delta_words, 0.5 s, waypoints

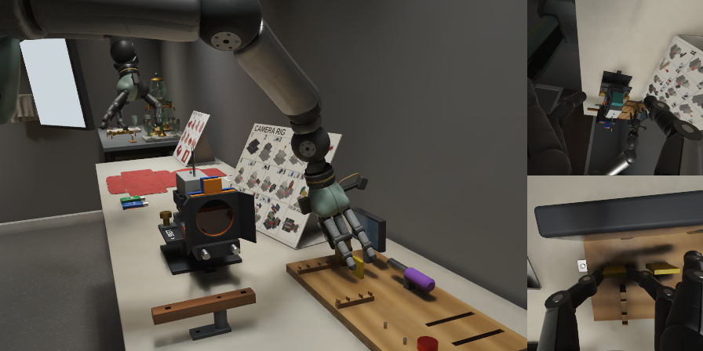R 142 367 957, 24 97 9, 35 1 -94, 28, tips 0 -24 144, 23 92 137, 0 21 146, -23 92 138. L -357 128 1378, 24 88 -41, 86 0 51, 80, tips 0 50 144, 23 -103 129, 0 -48 146, -23 -102 129. Base. Camera 406, -1 21 98, 100 5 0

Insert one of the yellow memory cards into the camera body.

R left 2 up 28 close 15t500517494i500488507m500475490r500492505 L right 0 open 1t500500500i500500500m500500500r500500500 B500500500
